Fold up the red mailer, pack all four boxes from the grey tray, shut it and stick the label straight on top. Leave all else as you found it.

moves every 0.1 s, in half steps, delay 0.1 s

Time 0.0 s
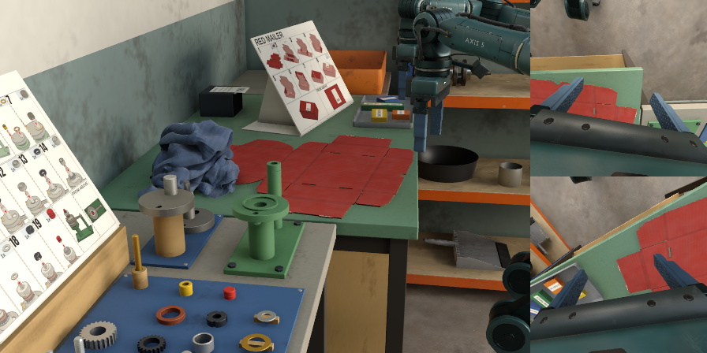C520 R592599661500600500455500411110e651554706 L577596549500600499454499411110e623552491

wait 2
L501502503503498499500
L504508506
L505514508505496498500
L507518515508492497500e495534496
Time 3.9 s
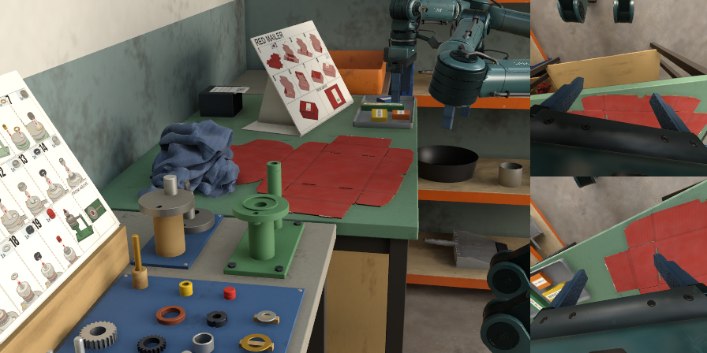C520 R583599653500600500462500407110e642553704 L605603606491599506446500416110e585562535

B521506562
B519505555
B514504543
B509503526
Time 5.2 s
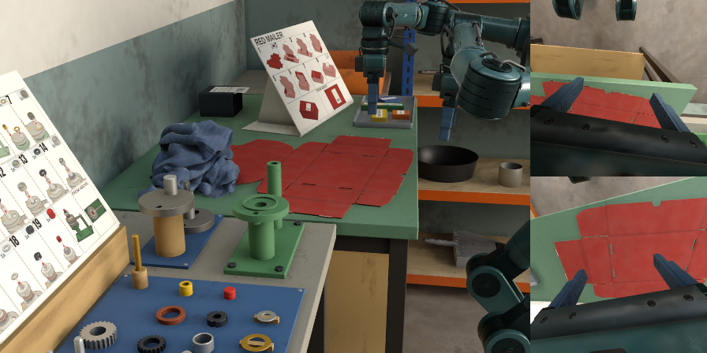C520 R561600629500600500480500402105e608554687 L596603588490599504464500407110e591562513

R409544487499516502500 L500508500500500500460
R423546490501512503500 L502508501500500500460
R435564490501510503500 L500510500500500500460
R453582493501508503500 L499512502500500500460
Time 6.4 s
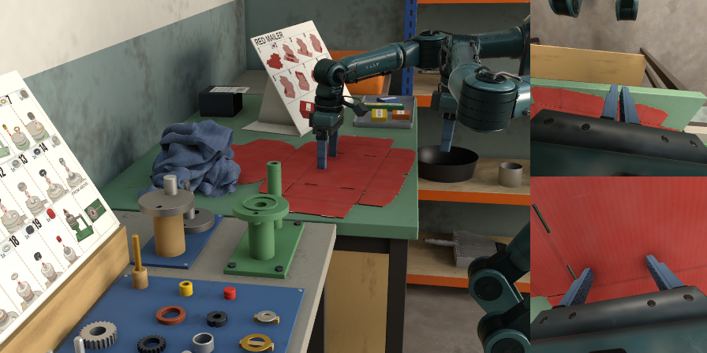C520 R537632626498600501465500406087e603571664 L596614589490599503465500406001e591568513

R561530514 L497548501
R558530516 L497558501
R543530512 L498540499
hold
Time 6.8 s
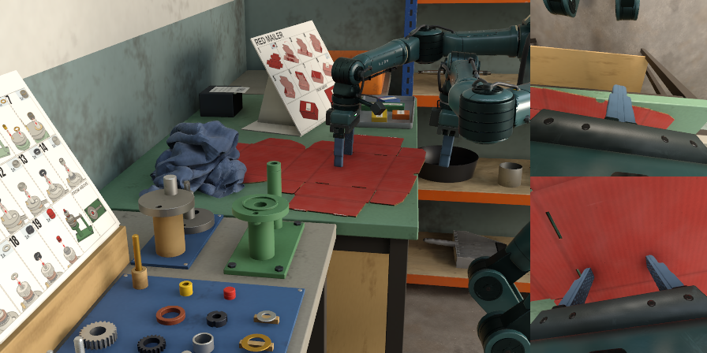C520 R548631629497600501465500406086e605570679 L596624589490599503465500406000e592574513

L497500501
hold
hold
L500500500
hold
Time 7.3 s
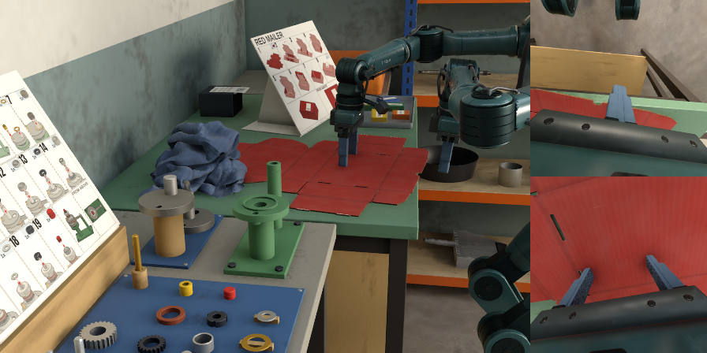C520 R550632629498600501465500406087e605570681 L596626589490599503465500406000e592575513

hold
hold
R506508500 L459480474
R504488495500500496500 L421460444
R508476473499494497500 L407452430
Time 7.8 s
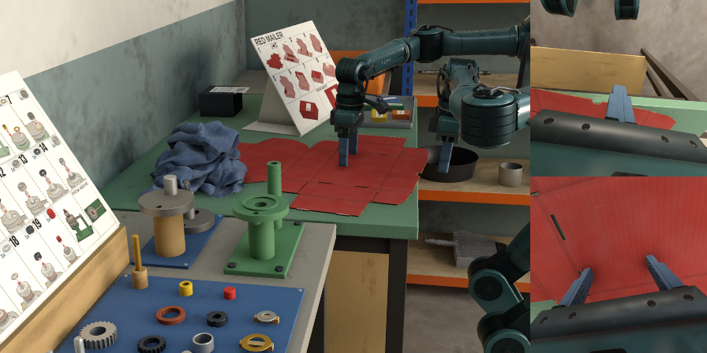C520 R550632630499600501465500406088e605570680 L593624587490599503465499406000e593574510

R516470446498490499500 L408452433502500501500
R524478430500486500500 L404458444503502503500e526476465
R527482423500484500500 L399466457503502508500
R529484419500484500500 L393478477505502515500
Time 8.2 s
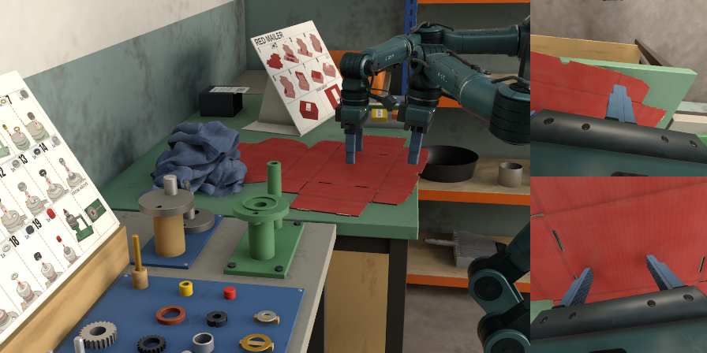C520 R553627620500600500472500404088e604568675 L573614573490599505465501406000e601569499

R526484424500486500500 L389488494507502520500
R518492453500490500500 L383500516510502525500
R506498485 L379508531512502530500e475506531
L373512542513504533500
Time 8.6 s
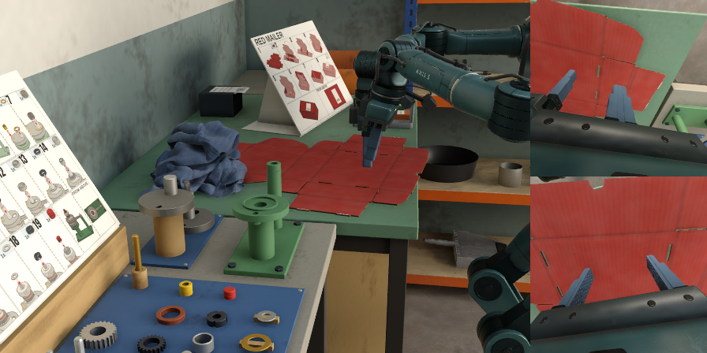C520 R559624605500600500482500402088e603566666 L546611571475596511463501407000e598569502

L373512542515504534500
L373516542515504534500
L372514544514504535500
L374512544515504534500e473522554
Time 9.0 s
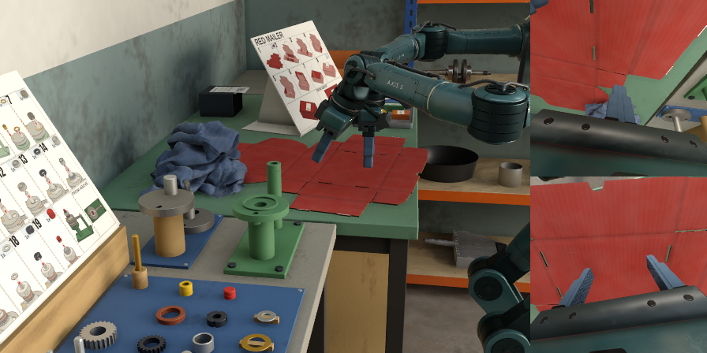C520 R559624605500600500482500402088e603566666 L518614579454586521460501408000e592574512

L384512540514504531500e474520557
L428508526509502523500
L476506512
L498500506
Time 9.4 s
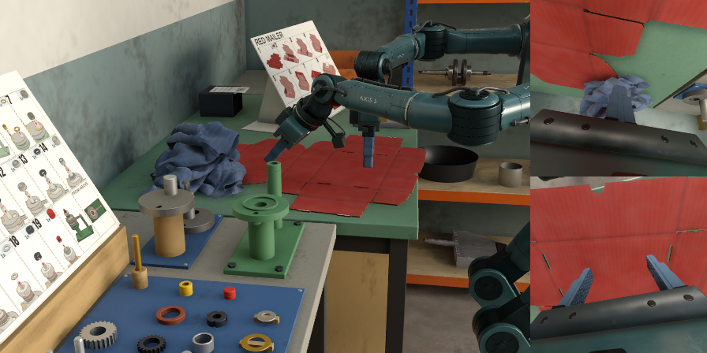C520 R558624605500600500482500402088e603566666 L499616584440575528458500409000e588576520

hold
hold
B501499495
B506497481
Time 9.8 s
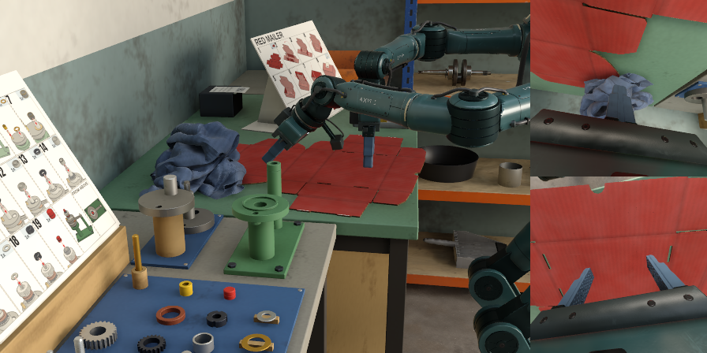C520 R559624605500600500482500402088e603566666 L499616585439574528458500409000e588577520

B512494463
B516492450
B516492448
B513493457
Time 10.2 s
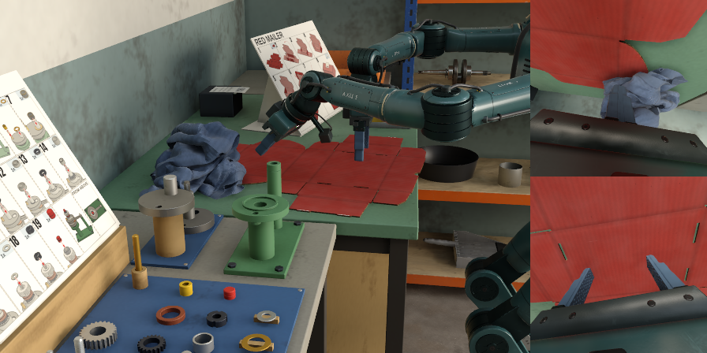C520 R555624620500600500473500404088e605566676 L494616606442574534449500414000e577577532

B508496475
hold
hold
hold
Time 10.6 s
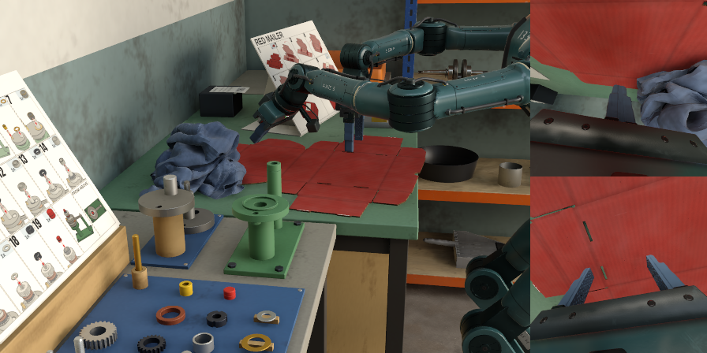C520 R554624634500600500464500407088e608566685 L491616625445574539442500418000e568577544

hold
hold
hold
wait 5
R488516498500498500500 L472522506501496503500
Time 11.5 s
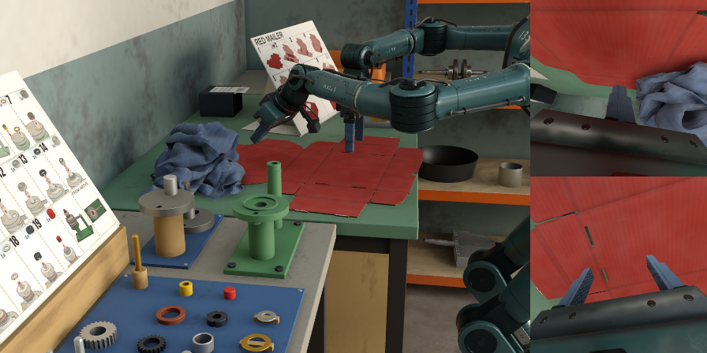C520 R554624633500600500465500406088e608566685 L491616624445574539443500418000e568577544

R479530494 L444544513503494503500
R477538493500496500500 L437554515503494503500
R482536495 L443546508503494503500
R490536498 L453532499
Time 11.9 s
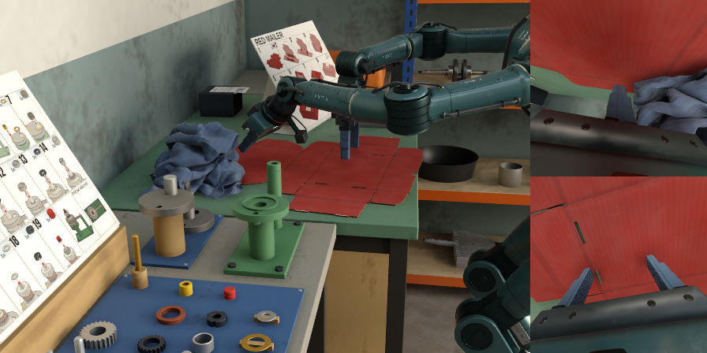C520 R550629632500600500466500406088e608569681 L482624626443573538445500416000e567580552

R497534501 L464520488
R500530500 L470510484499500502500
R501530503 L475508482
R520530510 L482504487
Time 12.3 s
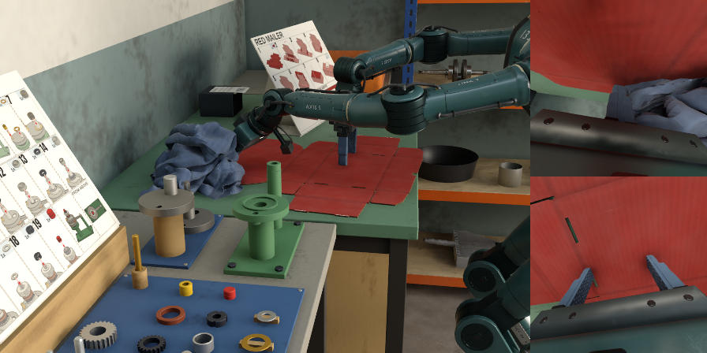C520 R550632632500600500467500406088e607571679 L475628624441572537446500416000e567582560

R542530520 L486502491
R560532527 L489500496
R564532529 L491500495
R568532528 L489502494
